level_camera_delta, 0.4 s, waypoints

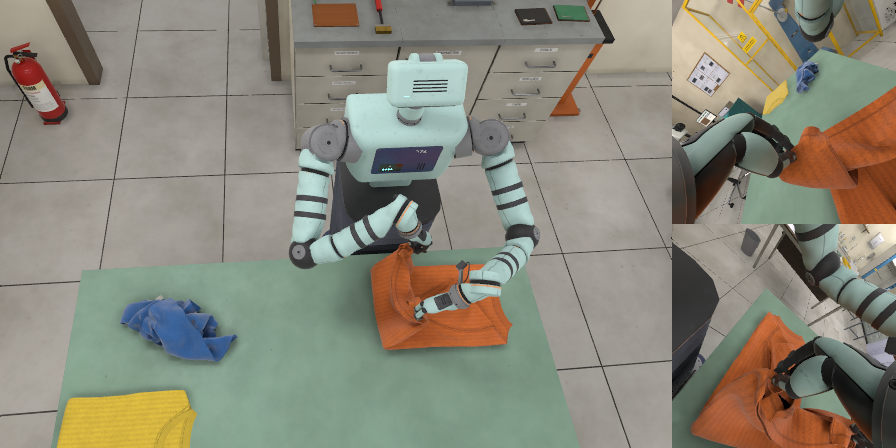R 299 1253 633, -17 99 -1, 97 17 -17, 0, tips 15 40 102, 19 49 106, 4 41 103. L 311 1257 438, -18 98 -2, 92 17 35, 0, tips 15 -39 101, 19 -50 105, 3 -47 104. Base. Camera 2289, 5 87 49, 100 -6 0

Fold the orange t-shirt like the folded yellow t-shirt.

R502500501500500500500t503529480i497473485m500493495 L502500501500500500500t503473483i498524488m501511494 B500592500
